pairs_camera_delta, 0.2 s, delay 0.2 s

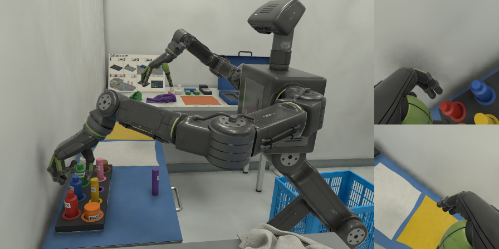R -128 -175 1325, -4 95 32, -98 1 -17, 96, tips 15 -12 123, 21 106 124, 4 106 125, -13 107 122, -28 104 102. L -288 136 781, -5 95 31, 98 0 18, 42, tips 15 -18 125, 24 -75 125, 7 -76 126, -10 -40 66, -21 -39 60. Base. Camera 1321, 5 -95 -32

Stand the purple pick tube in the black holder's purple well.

R: position x=+1 y=+0 z=+0 | L: position x=+63 y=-19 z=+43 grip=+2 thumb thumb_x=+0 thumb_y=+1 thumb_z=+0 index index_x=+0 index_y=-1 index_z=+0 middle middle_x=+0 middle_y=+0 middle_z=-1 ring ring_x=+0 ring_y=+0 ring_z=+0 little little_x=+1 little_y=+0 little_z=+0 | base forward=+0 left=+0 turn_left=+0.0
